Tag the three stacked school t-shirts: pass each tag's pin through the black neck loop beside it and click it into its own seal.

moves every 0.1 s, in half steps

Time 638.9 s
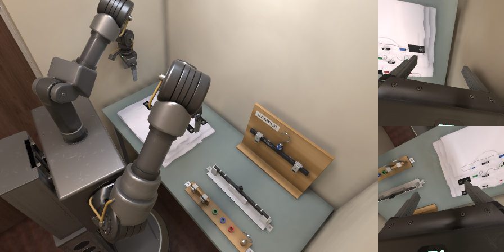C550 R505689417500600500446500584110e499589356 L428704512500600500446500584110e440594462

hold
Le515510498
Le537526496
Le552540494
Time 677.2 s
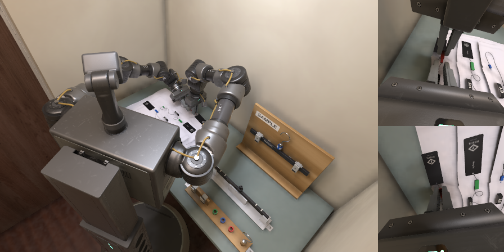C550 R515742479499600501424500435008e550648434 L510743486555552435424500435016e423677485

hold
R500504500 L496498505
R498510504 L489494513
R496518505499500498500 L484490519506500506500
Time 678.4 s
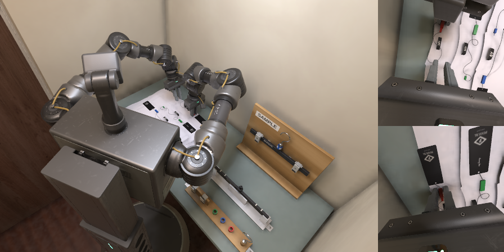C550 R514747481500600500424500435014e547653436 L493738501523594474423501436016e426646484

L446498549543504537500e536470478
R502490499500498500500 L456502536535504530500
R502474496500492500500 L474506518524504521500
R504460491500482500500 L489506502514502512500
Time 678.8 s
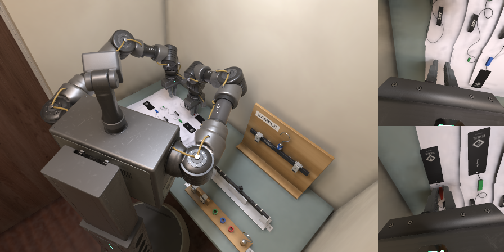C550 R514744481500600500426500432016e547651435 L483738508501600498422500438016e432641481

R504458484500468500500 L499508491508502505500
R507462477500454500503 L503508489
R509464469500440500500 L502510492
R512468462500430500500 L501512497
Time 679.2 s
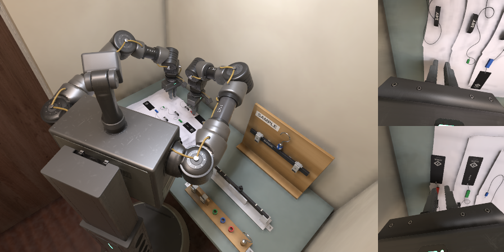C550 R516737475500600500454500411019e551643432 L484740507500600500421500439016e433641480

R515470458500420500500 L502512499
R515472456500416500500e524454474 L502508499
R515476456500416500500
R513480460500422500500
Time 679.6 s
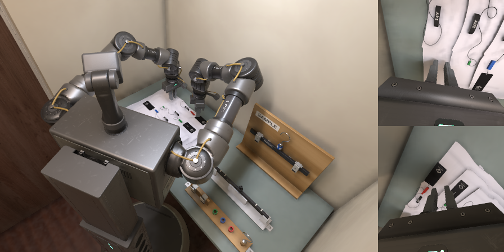C550 R519731467500600501510501401019e556635427 L484741507500600500421500439016e433642480

R511488463500430500500
R510496470499440498500
R510506473497448499500
R508514479498458501500
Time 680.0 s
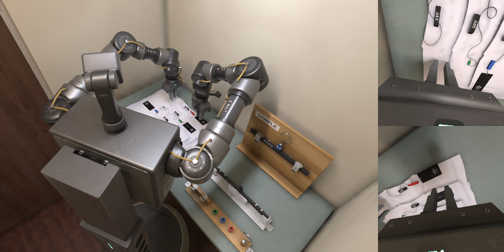C550 R521731461500600500549500413019e560631424 L484741507500600500421500439016e433642480

R506518482500466500500
R503514489500478500500
R501508495500490500500
Re496492500
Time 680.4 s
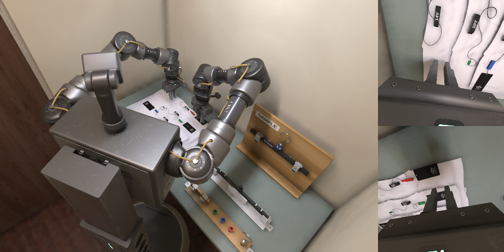C550 R522734459500600500560500420019e561633423 L484741507500600500421500439016e433642480

R499500498500500500500
hold
B499500501
B490500506
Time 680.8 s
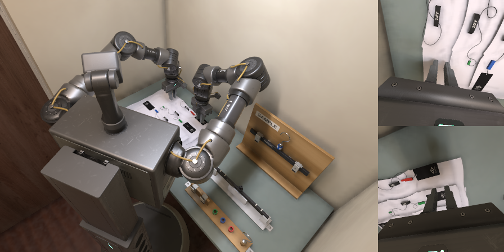C550 R522734459500600500560500420019e561631423 L484741507500600500421500439016e433642480

B476500514
B465499522
B465499523
L493494492 B473500516
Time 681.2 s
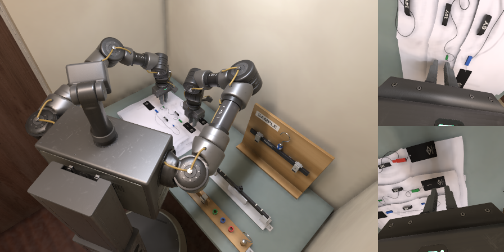C550 R510733450500600500565500424019e553631418 L469740496500600501425501434016e423642468

hold
hold
hold
L502502503
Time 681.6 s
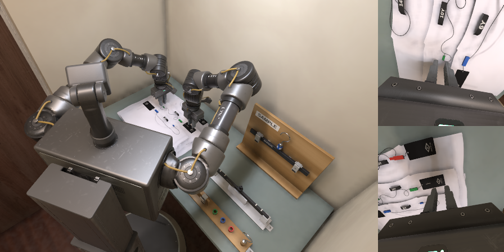C550 R511734451500600499565500424019e551631416 L470742496500600500425500434016e420642466

hold
hold
hold
R505504504
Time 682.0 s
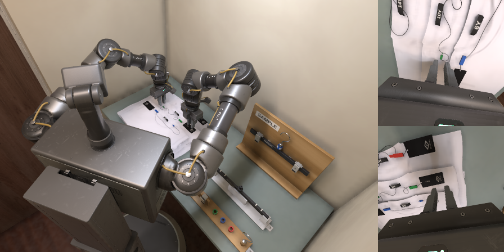C550 R510733449500600500565500424019e551631416 L469741495500600500425501434016e421642465

hold
hold
hold
hold
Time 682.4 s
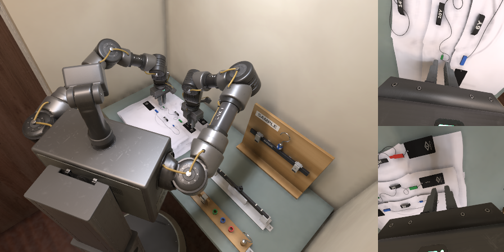C550 R510733449500600500565500424019e551631416 L469741495500600500425500434016e421642466

hold
hold
hold
L500512500500502500496
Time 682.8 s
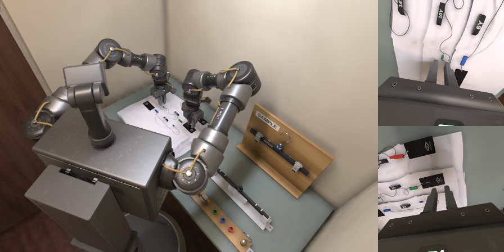C550 R510734450500600500565500424019e551631416 L469741495500600500425500434016e421642466

L498526501e501532506
L498526501500502500500e501532506
L499514503e498516504
L500504500500502500500
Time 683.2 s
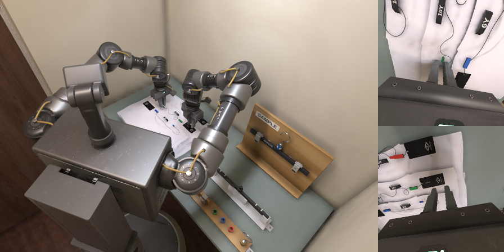C550 R510734450500600500565500424019e551631416 L469745496500600500424500435012e421647466

L499502498500500500488
L499500498500500500500
L500500500
hold
L500498500
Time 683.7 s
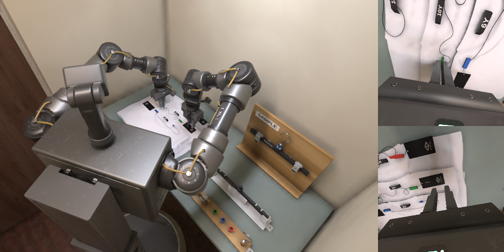C550 R510734450500600500565500424019e551631416 L469746495500600500424500435005e421647466

L500490500
L501482497500498500500
L504480491500484500500
L510482482500464500500
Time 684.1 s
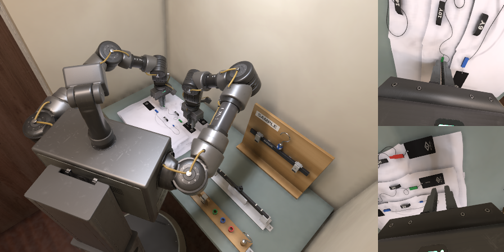C550 R510733449500600500565500424019e551631416 L469743495500600500425500434005e420645466

L517486471500438500500
L522488459500420500500
L524490455498412501500
L525492457498412501500
